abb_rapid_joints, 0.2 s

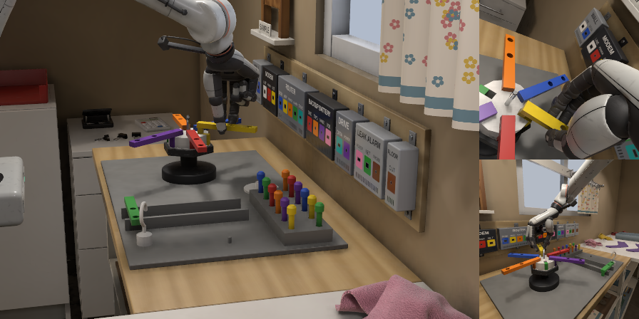R joints 15 21 96 25 70 -116, 645 -8 146, 2 2 -100, 51 86 3, 14, tips 21 50 176, 34 85 178, 9 85 178, -15 61 80, -31 59 72. Torso joints 443. Base. Camera 243 -1760 583, 23 93 -28, 97 -24 0
MoveAbsJ [14.7,20.5,95.7,24.7,70.0,-115.6], vmax, fine, tool0;
g_MoveTo 13.8;
Set_thumb [20.8,49.7,176.2];
Set_index [33.8,84.5,177.9];
Set_middle [9.0,85.2,178.0];
Set_ring [-14.6,61.1,79.5];
Set_little [-31.2,59.1,72.2];
Set_torso [442.8];
Set_base [0.0,0.0,0.0];

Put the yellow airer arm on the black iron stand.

MoveAbsJ [14.8,20.8,96.5,25.7,69.0,-116.4], vmax, fine, tool0;
g_MoveTo 0.0;
Set_thumb [23.4,78.6,165.2];
Set_index [31.4,69.3,172.0];
Set_middle [8.2,71.2,171.0];
Set_ring [-15.0,61.6,79.1];
Set_little [-30.5,59.1,72.2];
